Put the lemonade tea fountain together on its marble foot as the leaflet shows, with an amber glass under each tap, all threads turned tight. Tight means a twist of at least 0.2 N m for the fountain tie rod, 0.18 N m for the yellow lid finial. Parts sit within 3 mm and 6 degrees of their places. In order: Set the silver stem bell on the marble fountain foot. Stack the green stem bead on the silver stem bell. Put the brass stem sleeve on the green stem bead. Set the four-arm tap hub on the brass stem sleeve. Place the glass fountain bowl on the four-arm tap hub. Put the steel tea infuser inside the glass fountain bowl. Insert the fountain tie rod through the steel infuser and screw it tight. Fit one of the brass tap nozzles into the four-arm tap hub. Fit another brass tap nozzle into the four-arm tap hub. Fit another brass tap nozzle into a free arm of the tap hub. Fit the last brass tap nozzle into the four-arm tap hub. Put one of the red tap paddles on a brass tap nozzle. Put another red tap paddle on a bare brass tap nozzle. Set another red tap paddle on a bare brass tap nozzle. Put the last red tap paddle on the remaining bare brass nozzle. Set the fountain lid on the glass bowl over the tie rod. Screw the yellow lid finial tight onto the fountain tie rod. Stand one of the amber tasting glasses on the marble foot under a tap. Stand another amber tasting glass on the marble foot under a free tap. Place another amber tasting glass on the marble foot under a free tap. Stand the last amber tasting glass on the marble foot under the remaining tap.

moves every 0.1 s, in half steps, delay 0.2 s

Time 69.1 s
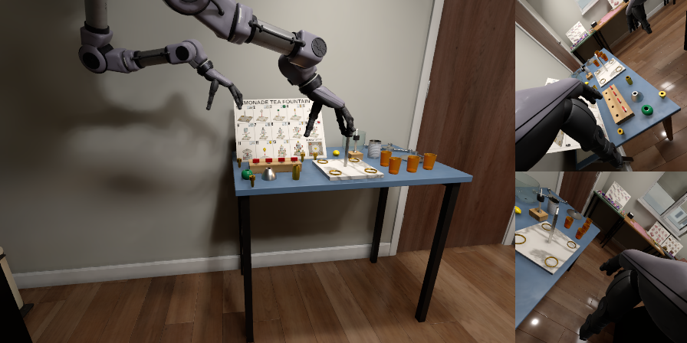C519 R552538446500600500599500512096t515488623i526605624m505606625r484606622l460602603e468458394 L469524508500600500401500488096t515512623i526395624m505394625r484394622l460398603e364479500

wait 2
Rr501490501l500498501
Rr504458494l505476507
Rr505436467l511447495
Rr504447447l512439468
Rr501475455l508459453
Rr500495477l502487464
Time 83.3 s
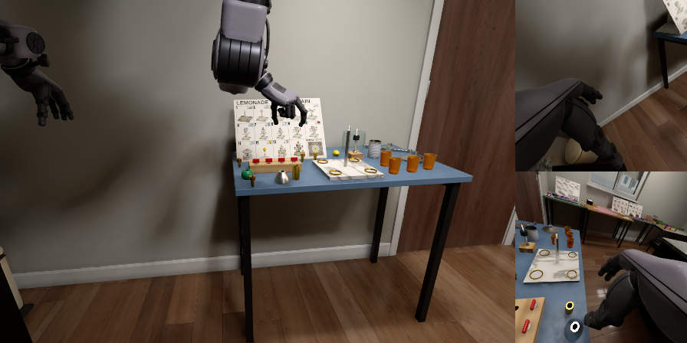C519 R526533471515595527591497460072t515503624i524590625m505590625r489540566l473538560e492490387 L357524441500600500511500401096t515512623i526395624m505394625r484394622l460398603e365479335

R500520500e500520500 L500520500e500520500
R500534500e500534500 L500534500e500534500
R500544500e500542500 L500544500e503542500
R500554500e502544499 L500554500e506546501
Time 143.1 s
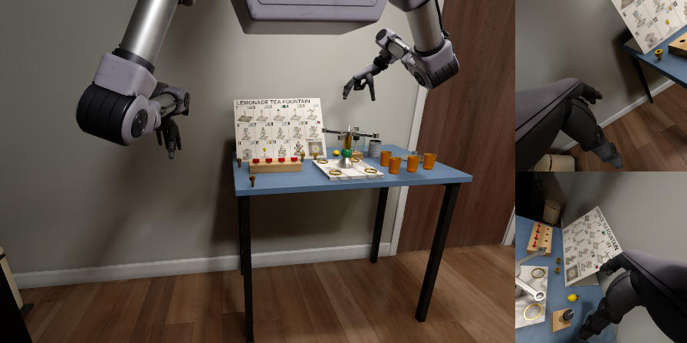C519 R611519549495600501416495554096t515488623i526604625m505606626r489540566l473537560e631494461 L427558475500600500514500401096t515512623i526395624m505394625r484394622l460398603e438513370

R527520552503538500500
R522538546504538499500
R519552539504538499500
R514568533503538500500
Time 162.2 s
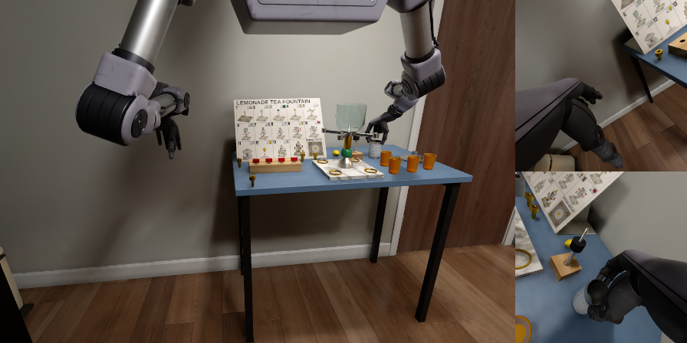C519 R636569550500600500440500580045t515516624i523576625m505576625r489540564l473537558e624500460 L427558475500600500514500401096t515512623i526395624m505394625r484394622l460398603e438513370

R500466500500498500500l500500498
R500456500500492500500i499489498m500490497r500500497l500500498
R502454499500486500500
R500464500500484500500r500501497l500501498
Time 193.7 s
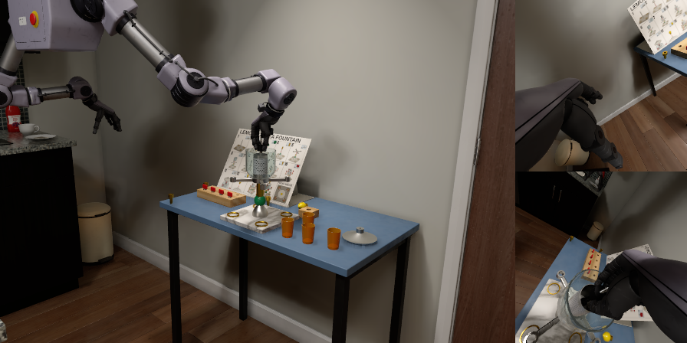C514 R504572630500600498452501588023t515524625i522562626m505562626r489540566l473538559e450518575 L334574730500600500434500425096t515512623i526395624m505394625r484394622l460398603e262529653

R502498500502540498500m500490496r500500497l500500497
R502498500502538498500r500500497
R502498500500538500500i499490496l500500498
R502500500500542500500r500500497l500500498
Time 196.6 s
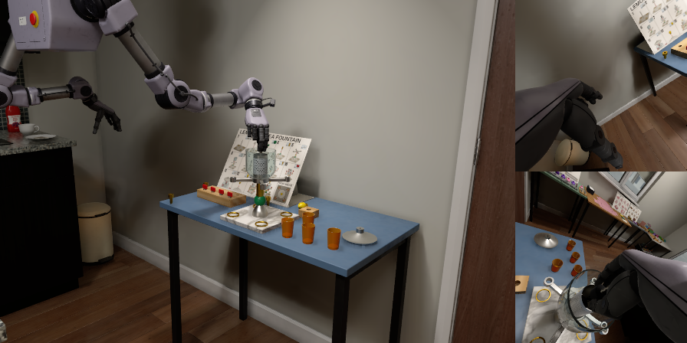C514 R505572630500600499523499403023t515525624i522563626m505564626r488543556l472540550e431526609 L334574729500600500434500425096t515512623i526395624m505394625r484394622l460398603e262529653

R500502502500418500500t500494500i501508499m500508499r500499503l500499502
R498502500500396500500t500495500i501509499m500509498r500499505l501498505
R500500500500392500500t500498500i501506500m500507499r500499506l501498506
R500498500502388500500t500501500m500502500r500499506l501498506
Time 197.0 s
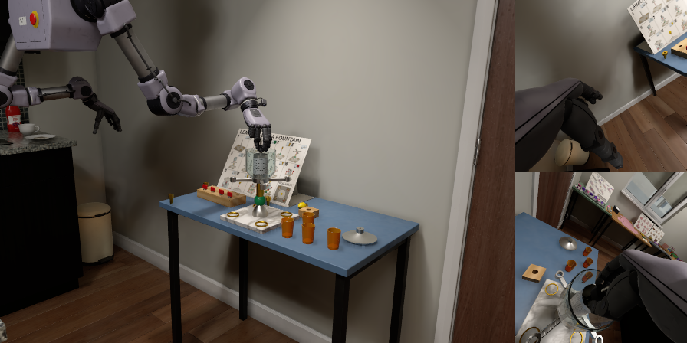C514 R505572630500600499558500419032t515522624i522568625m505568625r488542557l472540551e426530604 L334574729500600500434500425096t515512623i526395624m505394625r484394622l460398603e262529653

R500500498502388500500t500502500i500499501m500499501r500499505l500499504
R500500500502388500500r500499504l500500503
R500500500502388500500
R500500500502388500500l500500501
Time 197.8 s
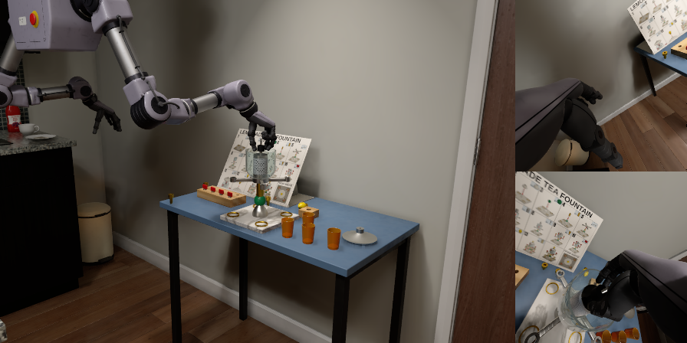C514 R504572630500600499579501562035t515522624i523571626m505572626r489540566l473538560e423534564 L334574729500600500434500425096t515512623i526395624m505394625r484394622l460398603e262529653

R500498498502392502500
R500498498502388502500
R502498500502388504500
R502498500502388504500
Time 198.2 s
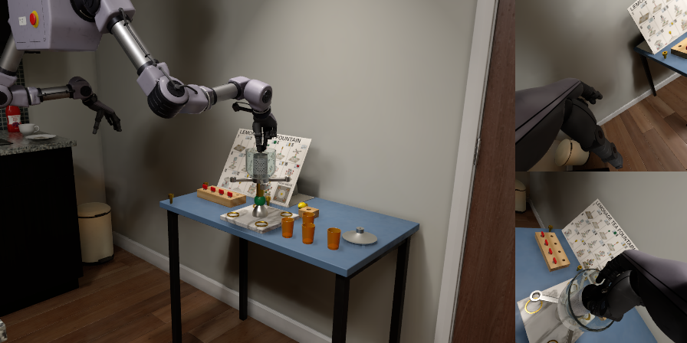C514 R504572630501600499512501599035t515522624i523571626m505572626r489540566l473538560e438524556 L334574729500600500434500425096t515512623i526395624m505394625r484394622l460398603e262529653

R500498500500386504500
R498498498498386502500
R498496500498396502500
R498496502498432504500
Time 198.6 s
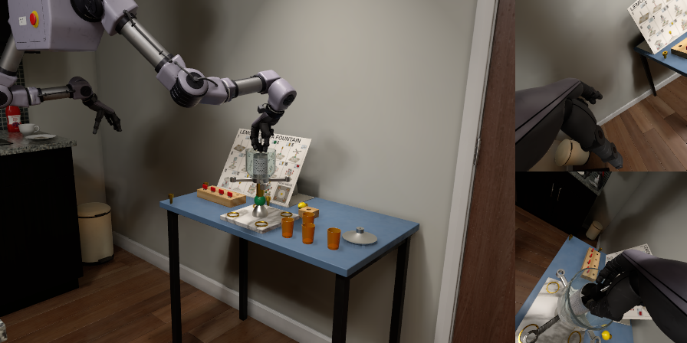C514 R504573630501600500437501577034t515522624i523571626m505572626r489540566l473538560e450518574 L334574729500600500434500425096t515512623i526395624m505394625r484394622l460398603e262529653

R498496502498472504500
hold
hold
hold
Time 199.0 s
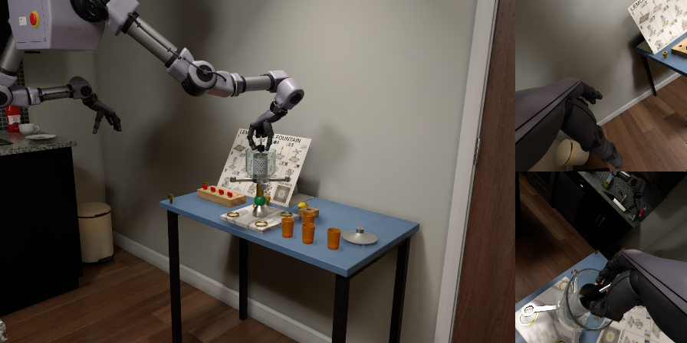C514 R504572630500600500411500546034t515522624i523571626m505572626r489540566l473538560e455512592 L334574729500600500434500425096t515512623i526395624m505394625r484394622l460398603e262529653

hold
Rt500503500i500495500m500496500
R500500500500502500500t500504500i499494500m500495500
Rt500504500i499494500m500494500
R500500498500502500500t500504500i499494500m500494500
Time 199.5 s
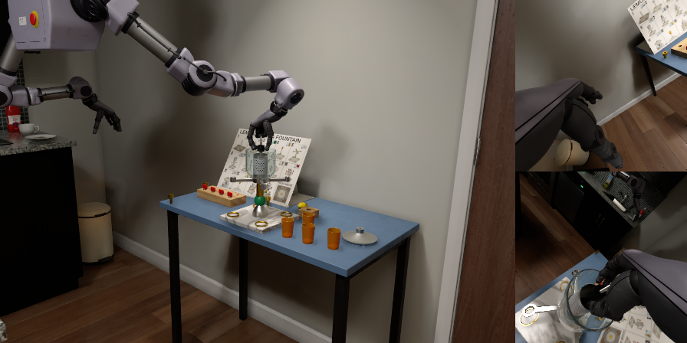C514 R504572630500600500411500546033t515522624i523571626m505571626r489540566l473538560e455512593 L334574729500600500434500425096t515512623i526395624m505394625r484394622l460398603e262529653

R498500500500502500500t500499500i499494500m500494500
R498500500500510500500i499493500m500494500
R500500500500544500500i500499499m500494500
R502502498500582500500m500494500
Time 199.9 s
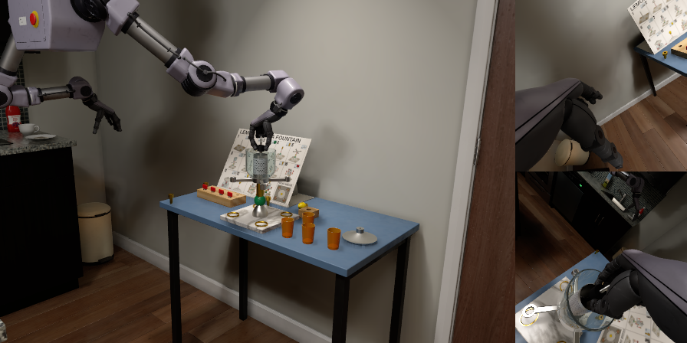C514 R504572630500600500412500547023t515525624i522564626m505563626r489540566l473538560e455512592 L334574730500600500434500425096t515512623i526395624m505394625r484394622l460398603e262529653

R502502498500602500500t500502500i500495499m500499499
R500500500500610500500t501509498i499491498m500495497r500500499l500500499
R500500500502612500500t501516496i499488497m500492495r500500497l500500497
R502500498502612498500t502520495i499487496m500490495
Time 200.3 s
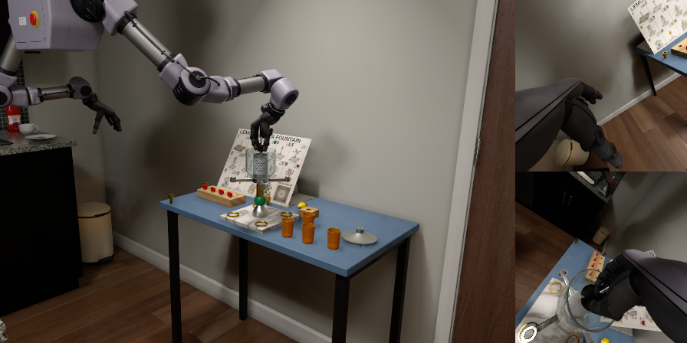C514 R504572630500600499444501583023t515524624i522563626m505561627r489540566l473538560e450518575 L334574730500600500434500425096t515512623i526395624m505394625r484394622l460398603e262529653

R502500498502612498500t503519495r500500497
R500500498502612498500r500500497l500500498
R500500500500610498500l500500498
R500500500500614498500r500500497l500500498
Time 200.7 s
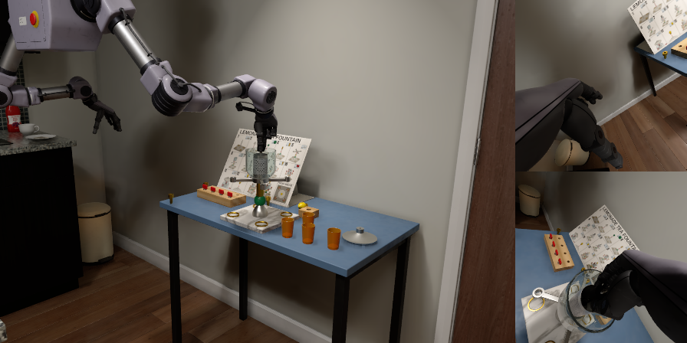C514 R504572630499600499522501598020t514526624i522561626m505560625r489540563l473538557e439524556 L334574730500600500434500425096t515512623i526395624m505394625r484394622l460398603e262529653

R500500498500612498500r500501497l500500498
R500500498500612498500
R498500500498612498500r500501497l500501498
R498500500498616500500
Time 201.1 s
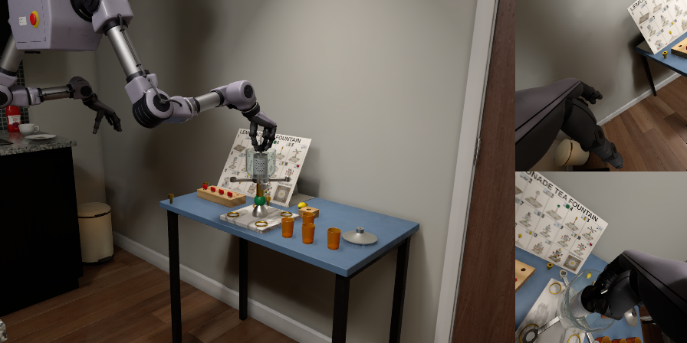C514 R505572630499600500585501553020t514526624i522561626m505561626r489541559l473538554e424534563 L334574730500600500434500425096t515512623i526395624m505394625r484394622l460398603e262529653

R498500500498612500500
R498500500496612500500t504517495i499487495m500490496r500501499l500501499
R498500500496612500500
R498500502498612500500
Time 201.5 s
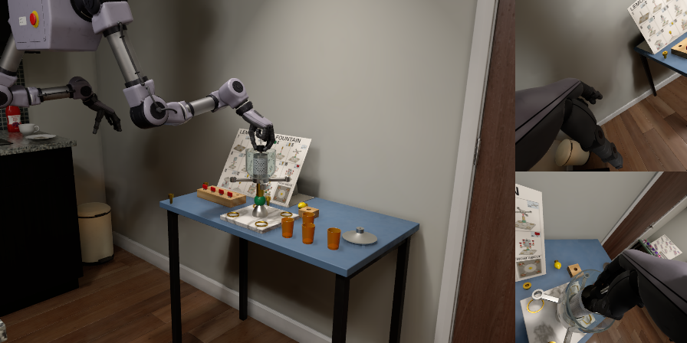C514 R505572630500600501597501476020t514526624i522561626m505561626r488542556l473538553e418537584 L334574729500600500434500425096t515512623i526395624m505394625r484394622l460398603e262529653

R496500502498614500500m500491496l500501499
R496498502498604502500
R498498504498566502500
R498498504
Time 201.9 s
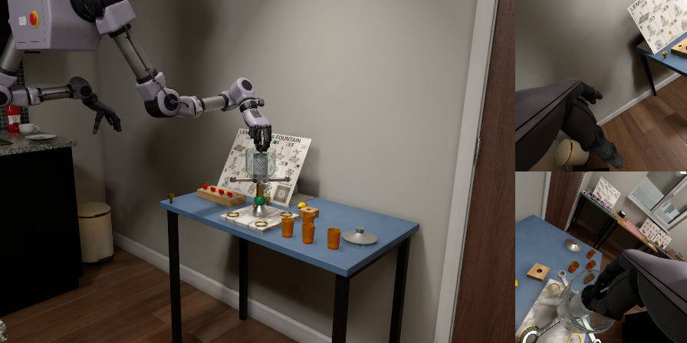C514 R505572629500600501549500413019t514526624i522561626m505560626r488543556l472539552e426530603 L334574729500600500434500425096t515512623i526395624m505394625r484394622l460398603e262529653

R498498504500506500500
hold
hold
Rt502513497i499490497m500493498
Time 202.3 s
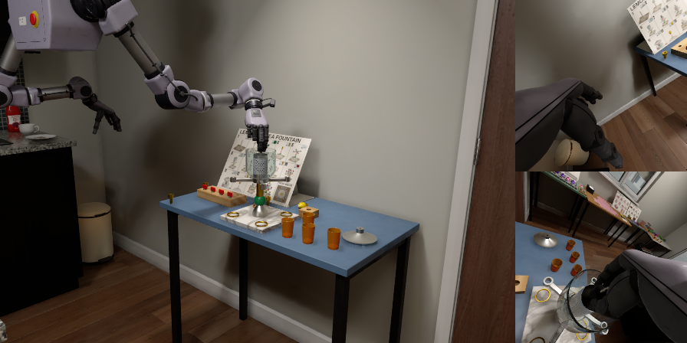C514 R505572629500600500522500402020t515526624i522561626m505560626r488543556l472540551e431526609 L334574729500600500434500425096t515512623i526395624m505394625r484394622l460398603e262529653

R500498504500498502500t501505499i500496499m500498499
Rt500499500i500501500m500501500
R500500504500498500500
R500500502500498500500t500499500
R500500502500490500500t500499500i500500499m500500499
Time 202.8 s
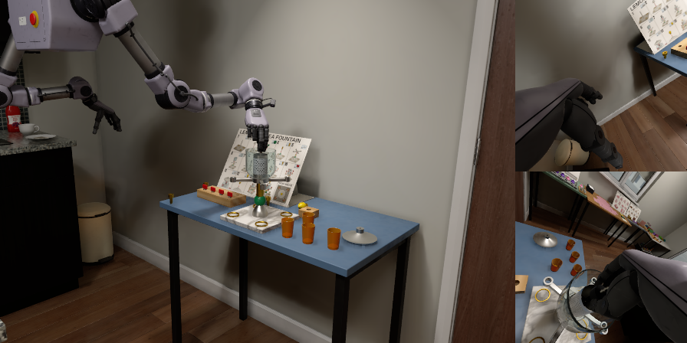C514 R505572629500600500522500402022t515525624i522562626m505562626r488543556l472540551e431526609 L334574729500600500434500425096t515512623i526395624m505394625r484394622l460398603e262529653

R500500502500456500500t500497500i500502499m500502499
R500500502502418500500t500494500i501508499m500509499r500499503l500499502
R498500500500396500500t500495500i501510499m500510499r500498506l500498505
R500500500500390500500t500498500i501507500r500497507l501498506
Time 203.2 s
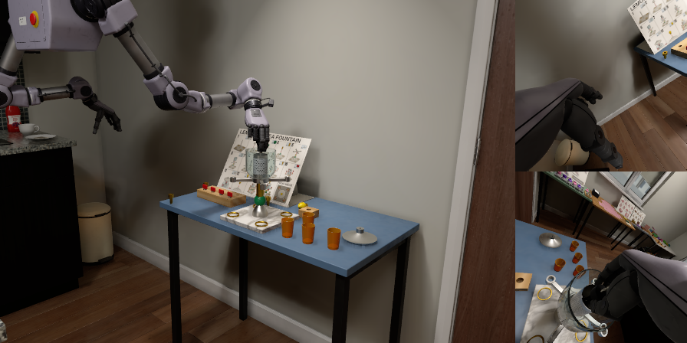C514 R505572630500600500534500406025t515524624i522564626m505564626r488543556l472540551e429528607 L334574730500600500434500425096t515512623i526395624m505394625r484394622l460398603e262529653

R500500502500388500500t500501500i500502500m500502500r500499506l500499505
R500500500500390500500t500502500r500500504l500500504
R500500500502390500500t500502500r500500503l500500502
R500500500502388500500m500499500
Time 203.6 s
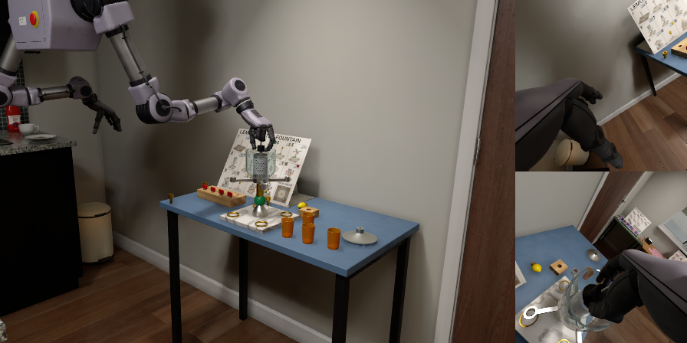C514 R505572630499600499591500458038t515520624i523573625m505573625r489540563l473538557e419536591 L334574730500600500434500425096t515512623i526395624m505394625r484394622l460398603e262529653

R500500498502388500500l500500501
R500500500502390500500
R500498500502388502500
R500498500502390502500
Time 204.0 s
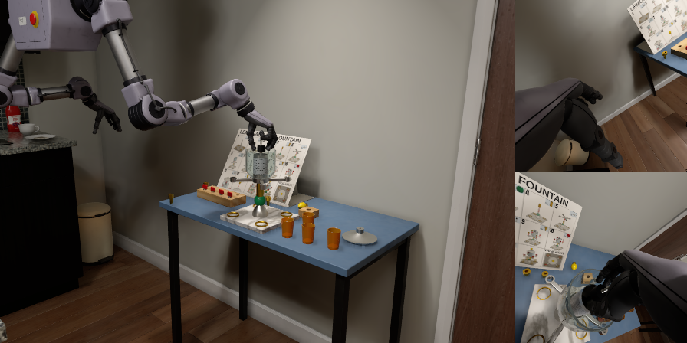C514 R505572630500600499594501535035t515522624i523572625m505572625r489540566l473538559e421536569 L334574729500600500434500425096t515512623i526395624m505394625r484394622l460398603e262529653

R500498498502390502500
R500500498502390502500
R500500498502390504500
R502498500502388504500
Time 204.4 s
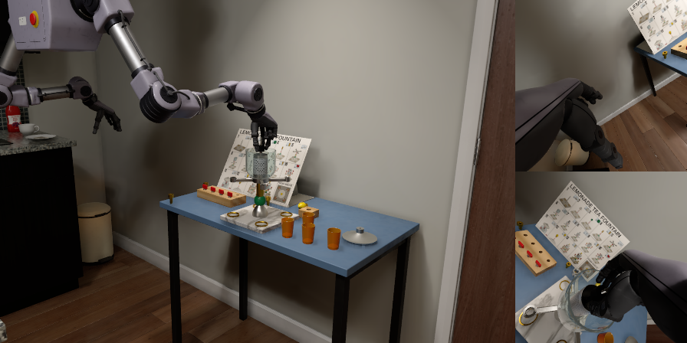C514 R504572630501600498539501592035t515522624i523572625m505572625r489540566l473538560e434526556 L334574729500600500434500425096t515512623i526395624m505394625r484394622l460398603e262529653

R502496498502388504500
R500498498500388502500
R498498500500386502500
R498496502498396504500
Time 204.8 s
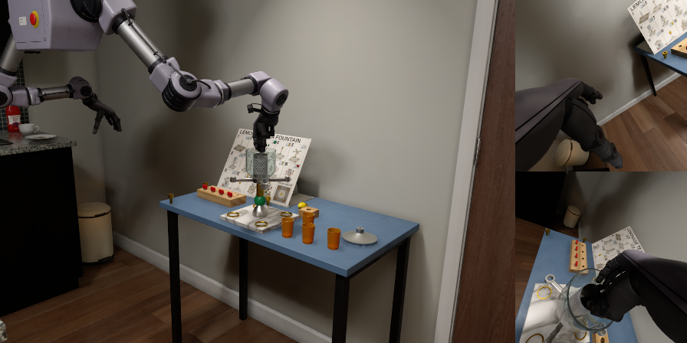C514 R504573630501600500463501593035t515522624i523572625m505572625r489540566l473538560e447520567 L334574729500600500434500425096t515512623i526395624m505394625r484394622l460398603e262529653

R496496502498432504500
hold
hold
R500498498
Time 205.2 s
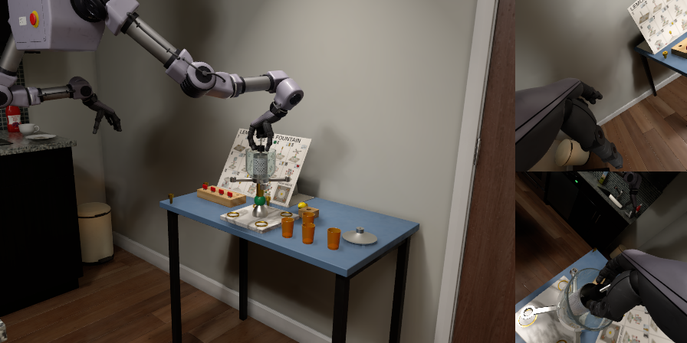C514 R504572631500600501412500548035t515522624i523572625m505572625r489540566l473538560e455512591 L334574730500600500434500425096t515512623i526395624m505394625r484394622l460398603e262529653

hold
hold
Rt500502500i500497500m500497500
Rt500504500i500496500m500496500
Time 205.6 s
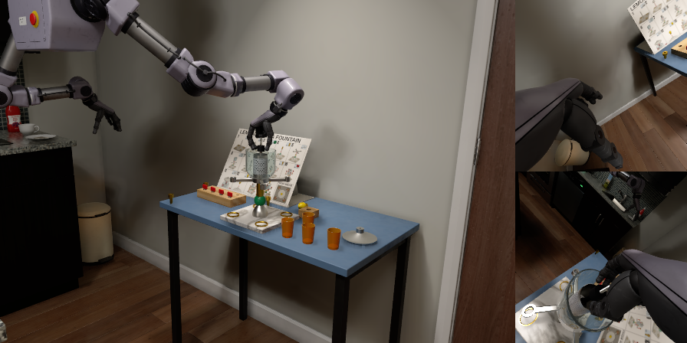C514 R504572630500600500411500546035t515522624i523572625m505572625r489540566l473538560e455512592 L334574730500600500434500425096t515512623i526395624m505394625r484394622l460398603e262529653

R500500500500502500500i500496500m500496500
Rt500503500i500496500m500495500
R500500500500502500500t500503500i500496500m500495500
R500500500500508500500t500498500i500496500
